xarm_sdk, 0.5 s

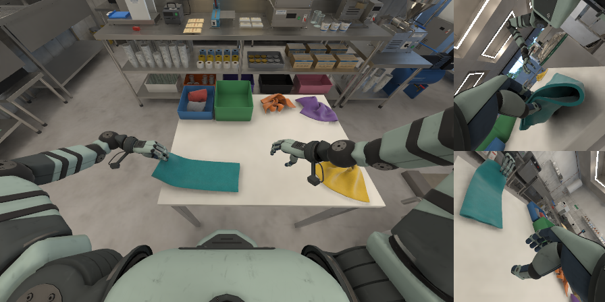R 412 -194 935, 13 12 -98, 69 70 18, 51, tips 13 7 104, 18 70 105, 3 71 105, -11 71 102. L 442 253 884, -6 -61 -79, 7 79 -61, 2, tips 13 -29 105, 19 -43 106, 4 -44 106, -10 -39 103. Base. Head 0 56. Camera 125 1 1411, 56 0 -83, 0 -100 0
right.set_servo_cartesian([411.9, -194.4, 935.2, 169.8, 0.4, 135.3])
right.set_gripper_position(534)
right.move_thumb(12.6, 7.4, 104.2)
right.move_index(17.9, 70.4, 105.2)
right.move_middle(3.3, 70.9, 105.1)
right.move_ring(-10.6, 71.2, 102.3)
left.set_servo_cartesian([442.0, 252.9, 883.7, -142.1, -0.3, 174.7])
left.set_gripper_position(19)
left.move_thumb(13.3, -29.4, 105.2)
left.move_index(19.4, -43.4, 105.9)
left.move_middle(4.1, -44.1, 106.2)
left.move_ring(-10.4, -39.0, 102.7)
base.move(0.0, 0.0, 0.0)
head.move(0.0, 56.0)

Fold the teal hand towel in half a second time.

right.set_servo_cartesian([411.9, -194.7, 935.2, 169.8, 0.4, 135.3])
right.move_thumb(12.6, 7.5, 104.2)
right.move_index(18.0, 71.2, 104.6)
right.move_middle(3.2, 71.1, 104.9)
right.move_ring(-10.6, 71.5, 102.1)
left.set_servo_cartesian([434.6, 196.9, 924.0, -155.4, -0.5, 174.9])
left.set_gripper_position(0)
left.move_thumb(15.2, -53.0, 95.9)
left.move_index(15.9, -28.2, 98.8)
left.move_middle(4.2, -35.8, 102.0)
left.move_ring(-10.2, -39.1, 102.4)
